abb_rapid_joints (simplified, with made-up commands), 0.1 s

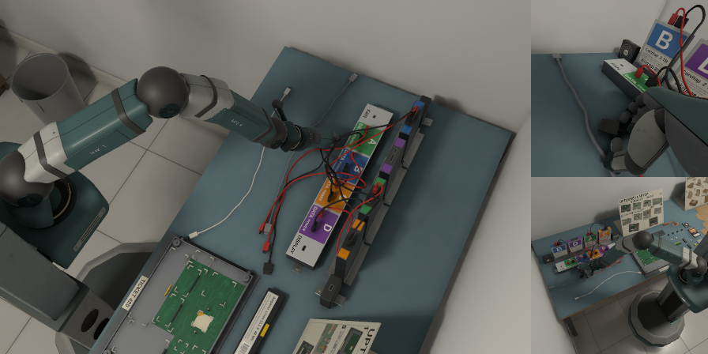R joints 39 65 86 -12 31, 596 -392 -5, 30 16 -94, 45 -89 -1, 16, tips 14 25 105, 17 69 107, 6 44 74. Torso joints 683. Base. Camera -134 -765 1431, 35 28 -89, 50 -87 -7
MoveAbsJ [38.8,64.6,86.3,-11.8,31.4], v10, fine, tool0;
g_MoveTo 16.1;
Set_thumb [14.5,25.4,104.6];
Set_index [17.3,69.4,106.8];
Set_middle [5.9,43.6,74.0];
Set_torso [683.1];
Set_base [0.0,0.0,0.0];

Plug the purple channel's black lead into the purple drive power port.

MoveAbsJ [38.7,65.5,85.9,-12.3,31.4], v50, fine, tool0;
g_MoveTo 18.4;
Set_thumb [17.3,23.4,107.4];
Set_index [16.3,70.4,107.8];
Set_middle [5.8,43.7,73.5];
